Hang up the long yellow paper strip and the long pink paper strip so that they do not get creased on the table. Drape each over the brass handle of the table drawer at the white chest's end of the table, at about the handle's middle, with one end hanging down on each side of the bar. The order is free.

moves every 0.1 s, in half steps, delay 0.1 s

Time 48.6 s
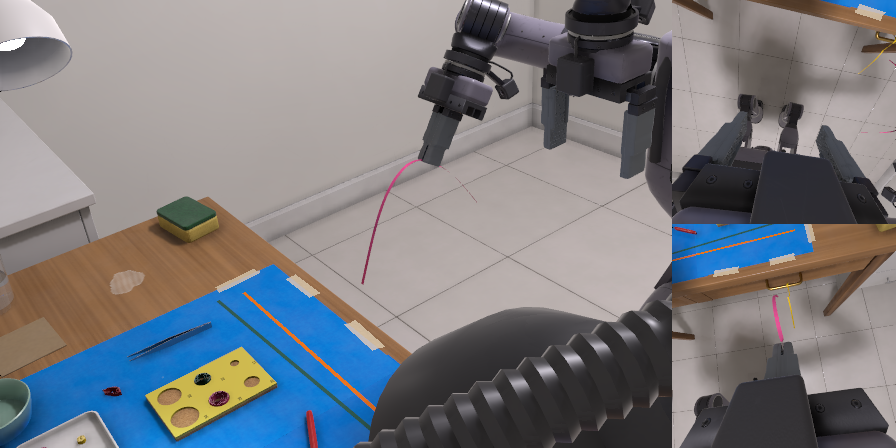C530 R521628505456584470444500583002e557607588 L560599439499600500444499583094e624558409

R483504493
R467508485
R456514480499500502500
R451516476
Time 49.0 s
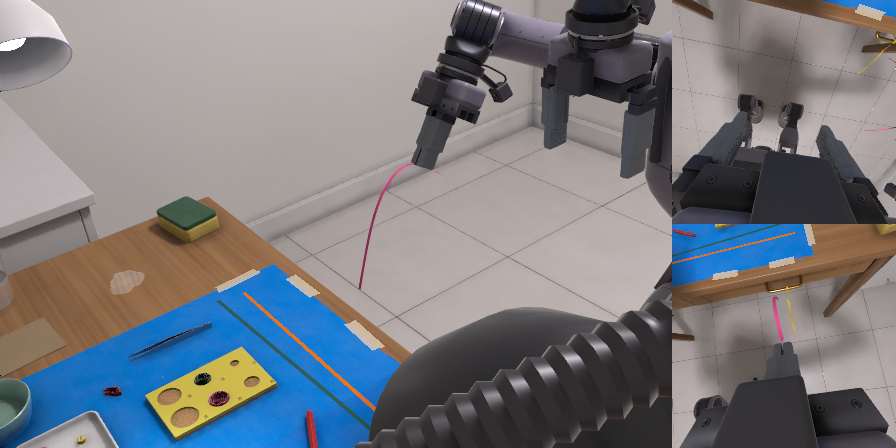C530 R517629503456584470444500583002e555606586 L560599439499600500444499583094e624558409

R458520476
R465524479
R471528482
R474532483
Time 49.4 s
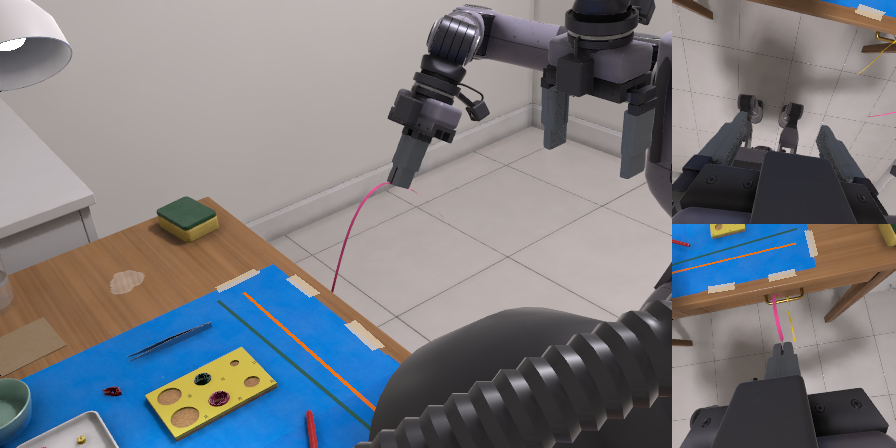C530 R508633498455584470444500583002e550605582 L560599439499600500444499583094e624558409

R480538485e493498491
R483542489
R480546485497500503500
R476552479495500507500
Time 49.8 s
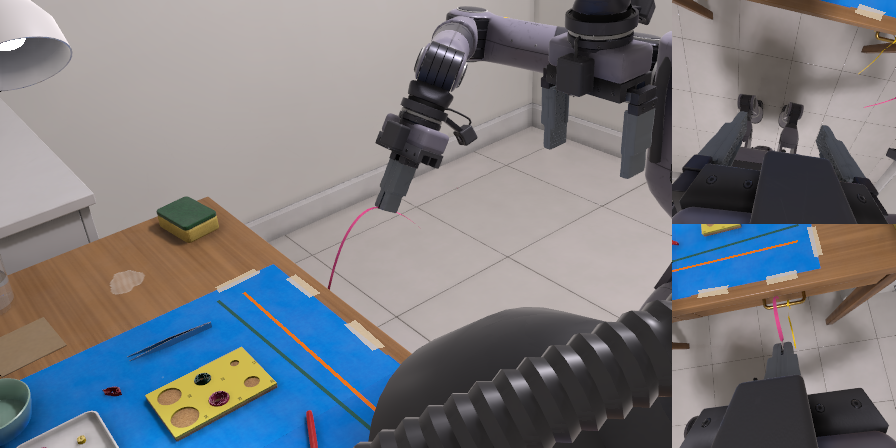C530 R502641495455584469444500583002e548606580 L560599439499600500444499583094e624558409

R467554474494500510500
R462554467490500513500
R459556464490500515500
R455558462489500517500
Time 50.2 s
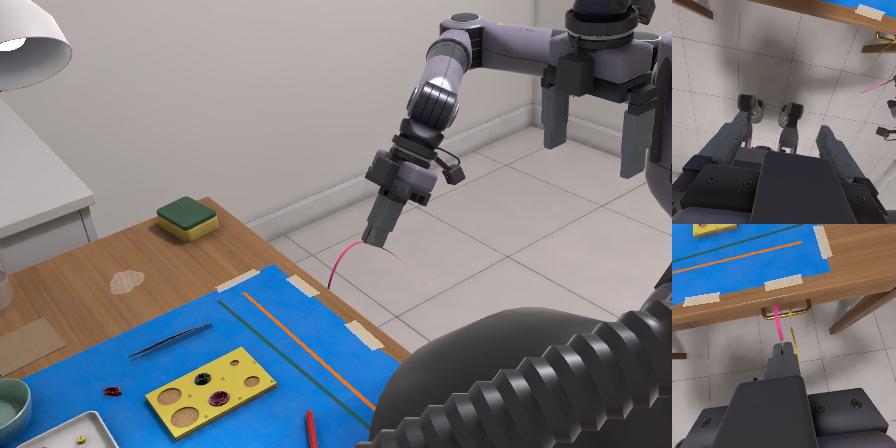C530 R495653489449579466444500583002e546608577 L560599439499600500444499583094e624558409

R453556462487500516500
R455552462487500516500
R460548465490500513500
R464540471494500510500e481512466
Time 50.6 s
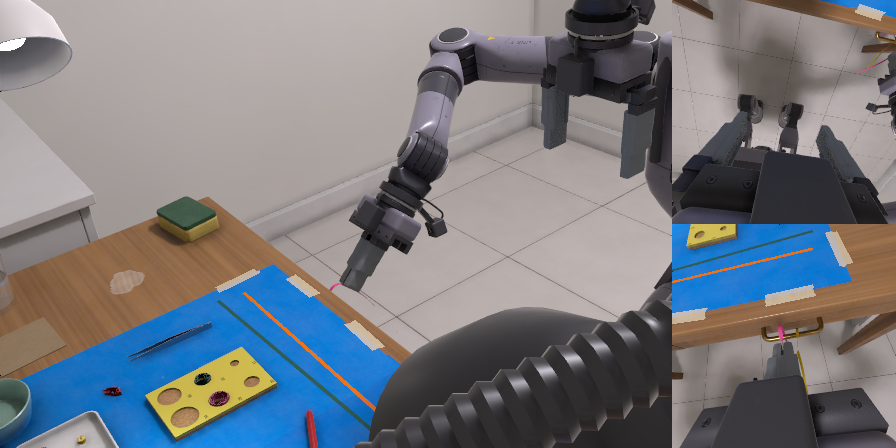C530 R485665481440569460444500583002e541613570 L560599439499600500444499583094e624558409

R469530476495500507500e484506470
R471520480e487510473
R478518485
R483514489
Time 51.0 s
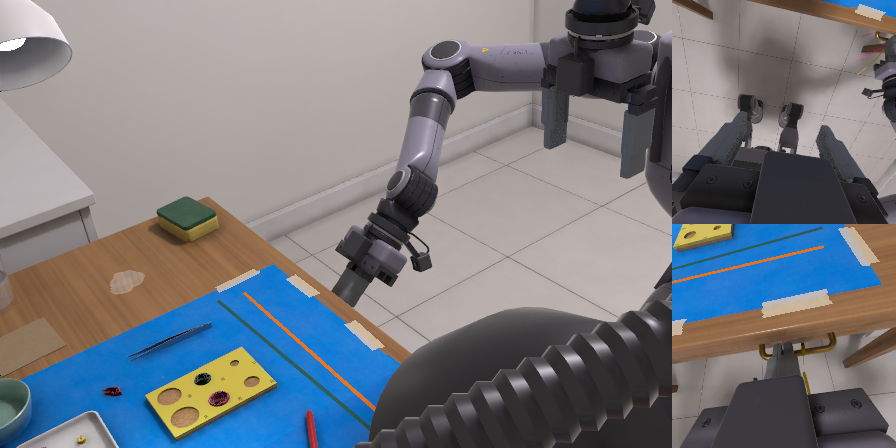C530 R478672476437564457444500583002e537615563 L560599439499600500444499583094e624558409

R491508494
R498500499
R509494506
R516490513
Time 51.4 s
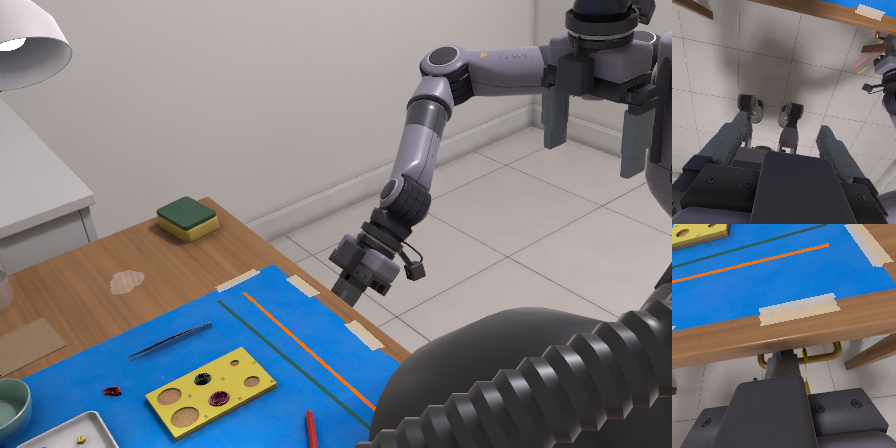C530 R476674474437564457444500583002e536616561 L560599439499600500444499583094e624558409

R525486519
R532488522
R536496523
R536504523
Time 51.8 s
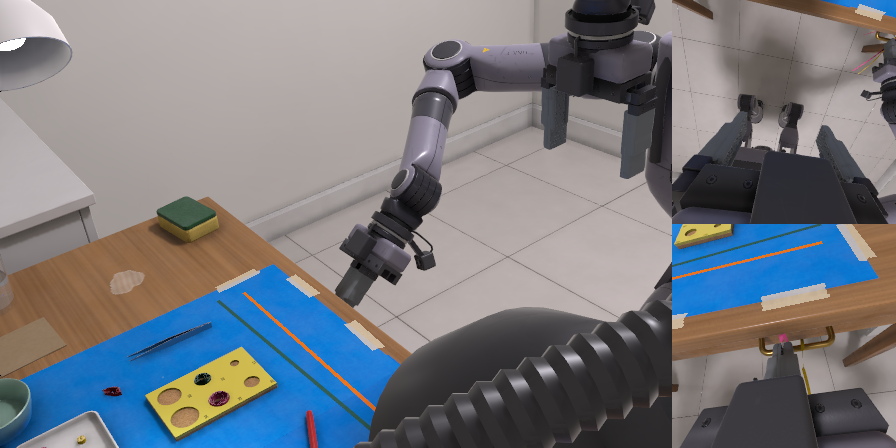C530 R481672478436564457444500583002e539615566 L560599439499600500444499583094e624558409

R529506520
R518504514
R509504506
hold
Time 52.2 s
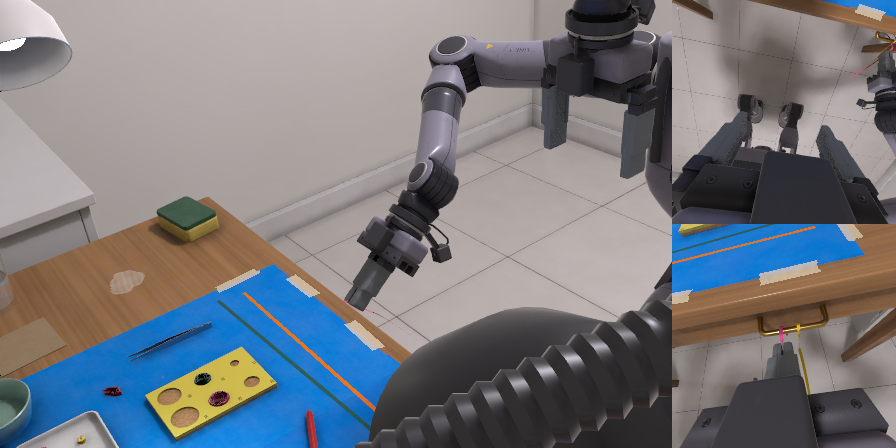C530 R487672482436564457444500583002e542616571 L560599439499600500444499583094e624558409

hold
hold
hold
hold
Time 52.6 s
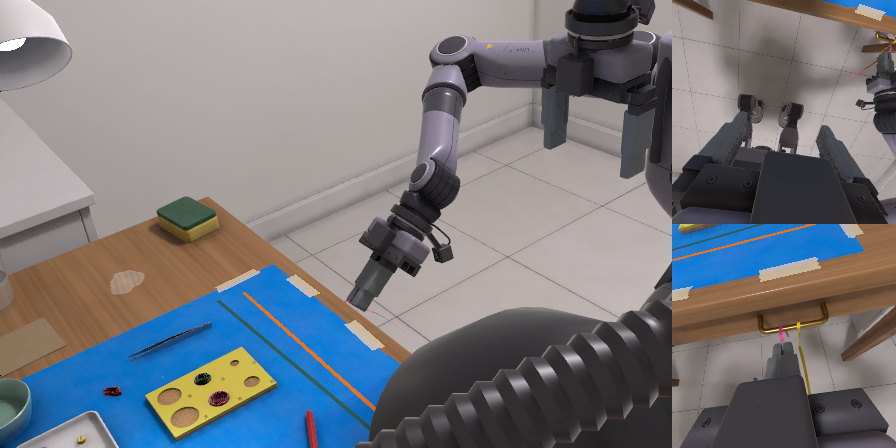C530 R487673482436564457444500583002e542616571 L560599439499600500444499583094e624558409

hold
hold
hold
hold
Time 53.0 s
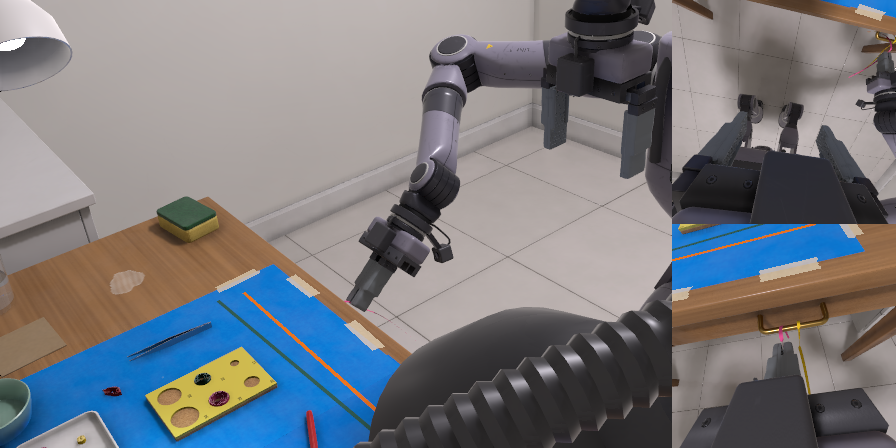C530 R487673482436564457444500583002e542616571 L560599439499600500444499583094e624558409

hold
hold
R493508495
R487516490
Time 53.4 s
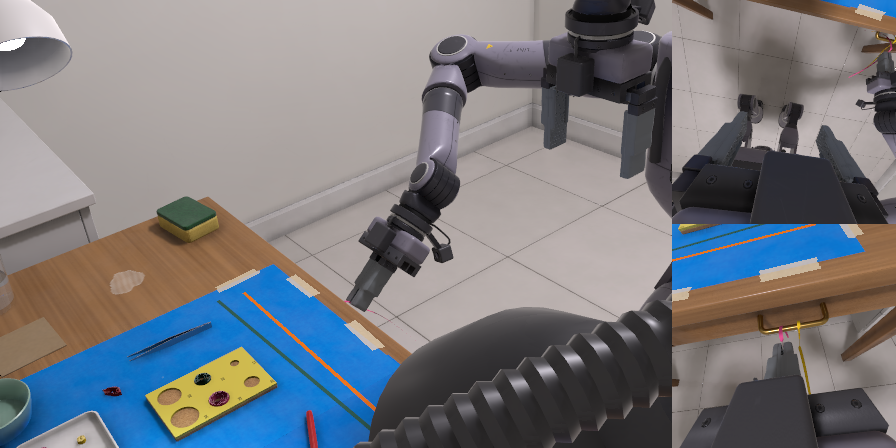C530 R487673482436564457444500583002e542616571 L560599439499600500444499583094e624558409

R482522486
R479524487
R485522490
R490518494
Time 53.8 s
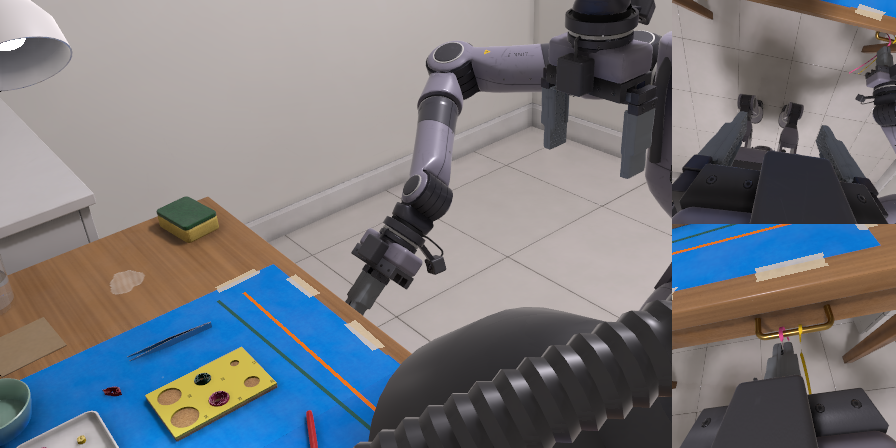C530 R483678479436564457444500583002e539618566 L560599439499600500444499583094e624558409

R493512495
R494508498500500500512
R498504499
hold
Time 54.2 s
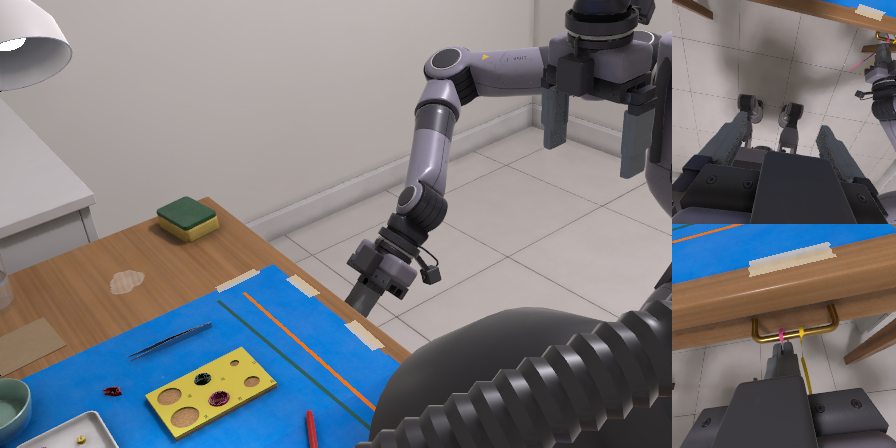C530 R482680478436564457444500583002e539619565 L560599439499600500444499583094e624558409

hold
hold
hold
hold
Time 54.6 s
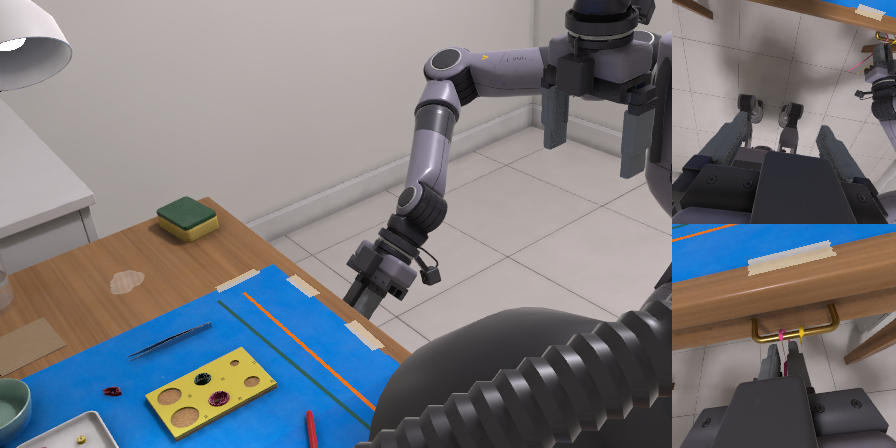C530 R482680478436564457444500583014e539619565 L560599439499600500444499583094e624558409

hold
hold
hold
hold
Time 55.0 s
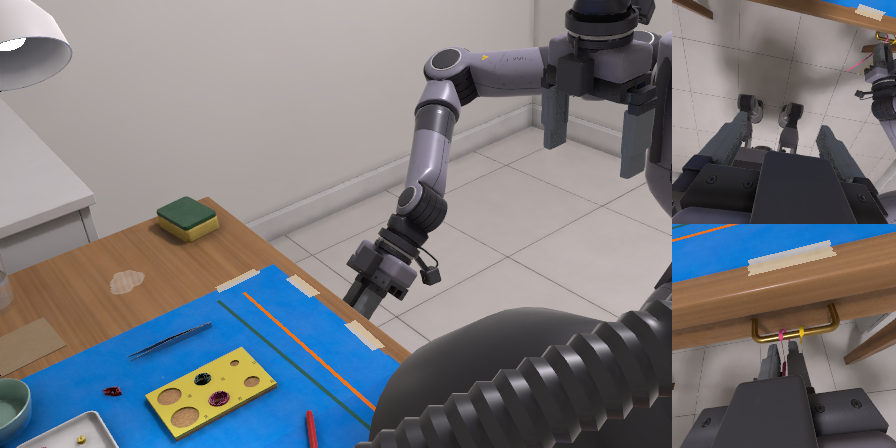C530 R482680478436564457444500583014e539619565 L560599439499600500444499583094e624558409

hold
R509492506
R517480511
R527464518
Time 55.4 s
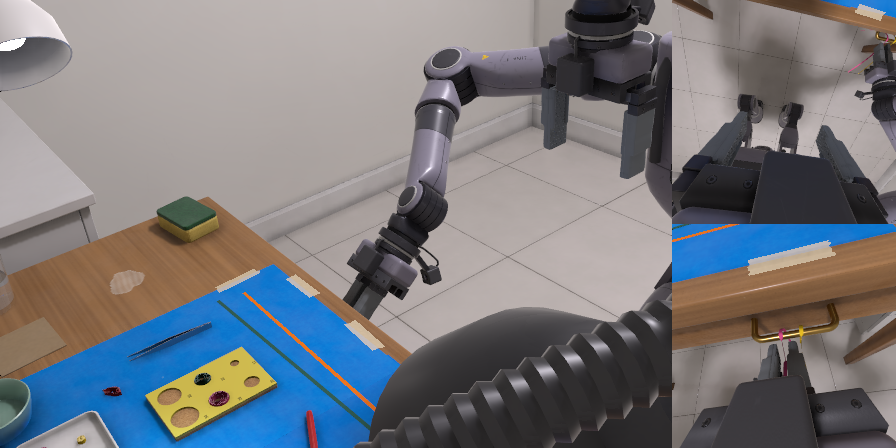C530 R483679479436564457444500583014e539619566 L560599439499600500444499583094e624558409

R535452521
R540438523
R544428524
R546422525
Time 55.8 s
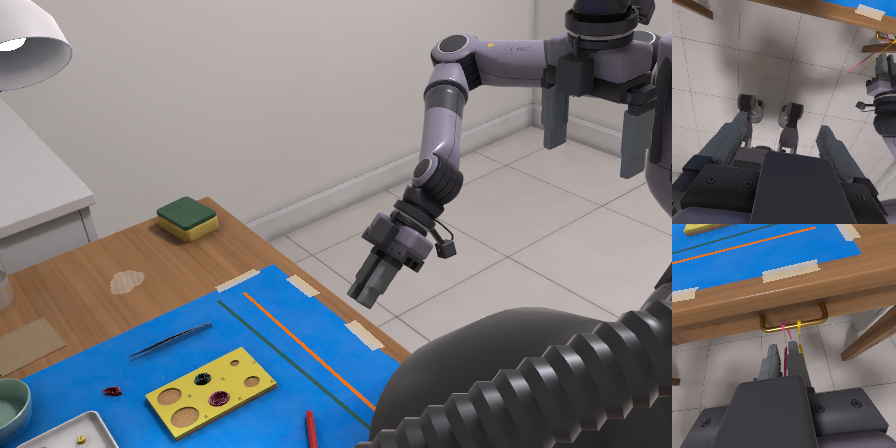C530 R490669483436564457444500583014e543615574 L560599439499600500444499583094e624558409

R546422525
R543426522
R537434519
R527452513
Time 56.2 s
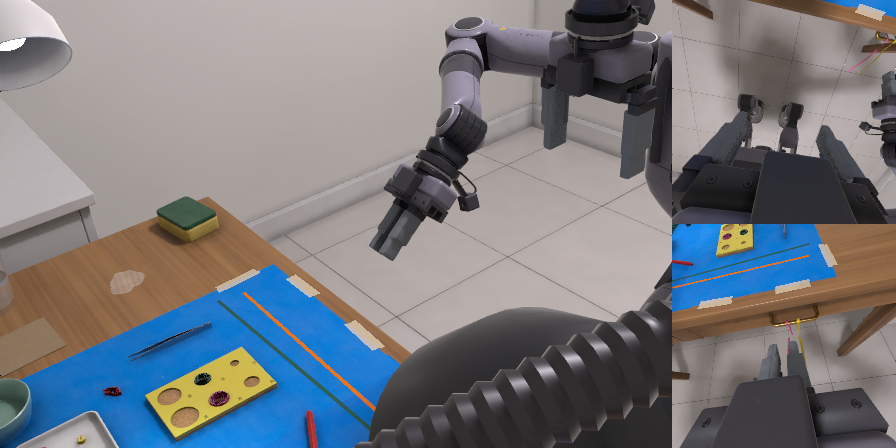C530 R501651489437564457444500583014e552610584 L560599439499600500444499583094e624558409

R518470509
R507486505
R502496501
hold
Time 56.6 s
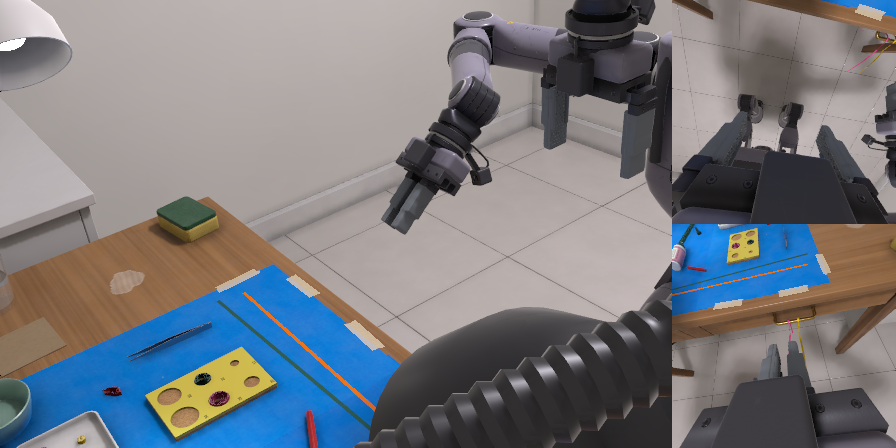C530 R505645491437564457444500583014e553610585 L560599439499600500444499583094e624558409

hold
hold
hold
hold
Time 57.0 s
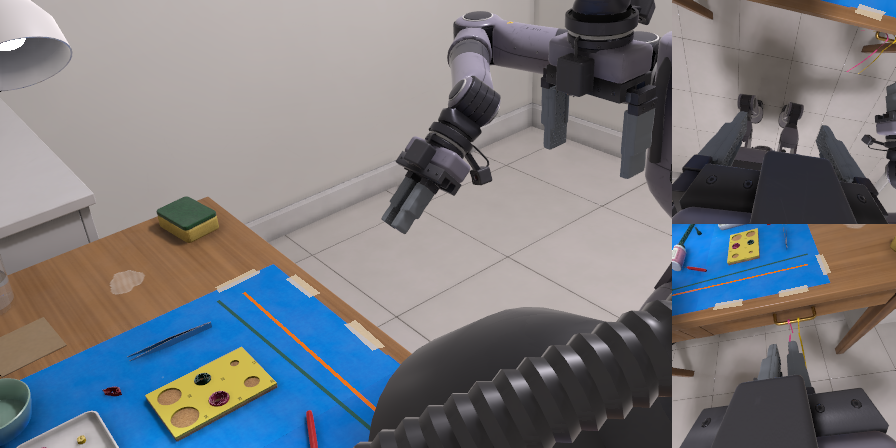C530 R505645491437565457444500583014e553610585 L560599439499600500444499583094e624558409

hold
hold
hold
hold
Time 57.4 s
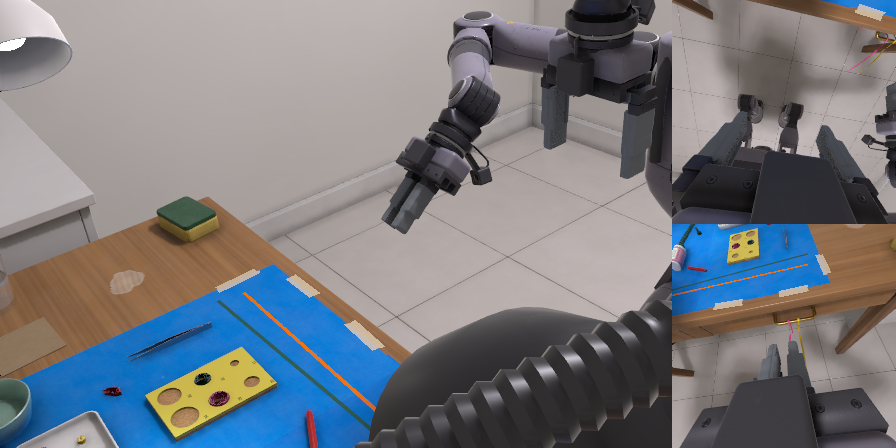C530 R505645491437565457444500583014e553610585 L560599439499600500444499583094e624558409

done
